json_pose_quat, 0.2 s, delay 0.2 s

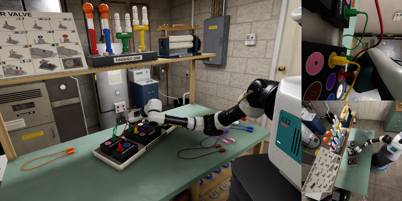R 514 -586 83, 8 -71 -70, 100 8 3, 0, tips 13 37 124, 16 59 126, 7 45 63, -11 43 56, -22 42 51. Base. Camera 427 356 547, -2 -95 -32, -100 4 -6
{"arm": {"position": [0.514, -0.586, 0.083], "rotation": [0.293, 0.630, 0.674, -0.250], "gripper": 0.000, "thumb": [0.013, 0.037, 0.124], "index": [0.016, 0.059, 0.126], "middle": [0.007, 0.045, 0.063], "ring": [-0.011, 0.043, 0.056], "little": [-0.022, 0.042, 0.051]}, "base": [0.000, 0.000, 0.000]}

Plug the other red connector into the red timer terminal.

{"arm": {"position": [0.509, -0.590, 0.065], "rotation": [0.286, 0.630, 0.675, -0.255], "thumb": [0.019, 0.069, 0.108], "index": [0.023, 0.024, 0.107], "little": [-0.021, 0.042, 0.051]}}
